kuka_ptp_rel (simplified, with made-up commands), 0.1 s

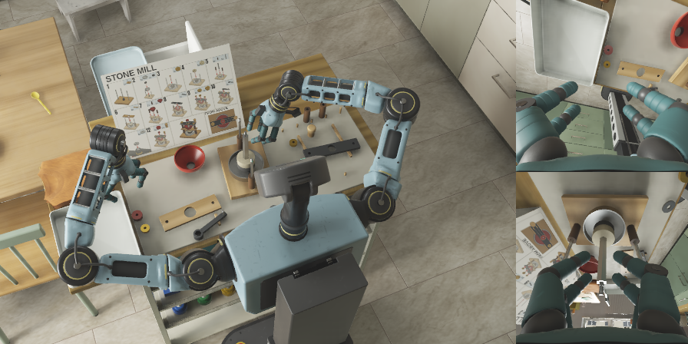R joints 117 45 -109 104 -61 63 59, 482 -85 198, 9 42 -90, -99 13 -4, 30, tips 19 -23 131, 19 23 131, -19 23 131, -19 -23 131. L joints 122 74 -96 110 -73 110 -38, 401 341 264, 0 0 -100, 25 -97 0, 61, tips 19 39 122, 19 -38 122, -19 -38 122, -19 39 122. Torso joints 715. Base. Camera -530 339 1649, 51 -21 -83, -38 -92 1

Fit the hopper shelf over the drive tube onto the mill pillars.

R: PTP_REL {A1 0.11, A2 1.31, A3 0.88, A4 -0.94, A5 1.28, A6 3.83, A7 -5.79}
R: GRIP(35.8)
L: PTP_REL {A1 -1.69, A2 -0.28, A3 -0.93, A4 1.87, A5 -1.06, A6 -2.53, A7 8.67}
L: GRIP(61.6)
